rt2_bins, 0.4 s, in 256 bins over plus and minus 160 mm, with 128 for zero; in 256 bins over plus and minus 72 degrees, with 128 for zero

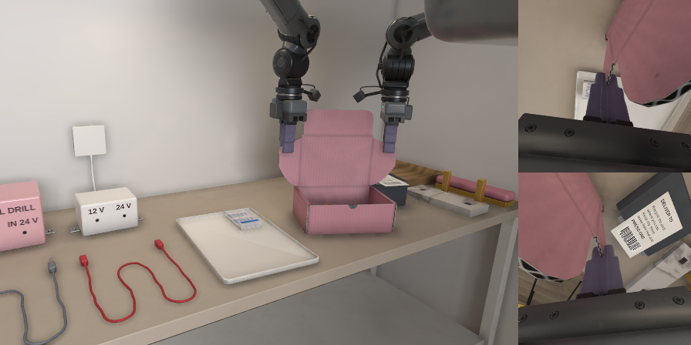R 531 -163 184, -1 0 -100, 89 -46 0, 2. L 574 109 184, 0 0 -100, -99 -17 0, 2. Base. Camera -339 464 380, 92 -29 -26, -29 -96 3

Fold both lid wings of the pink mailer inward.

0 115 139 127 128 126 80 255 111 122 127 126 126 175 254 128 128 128
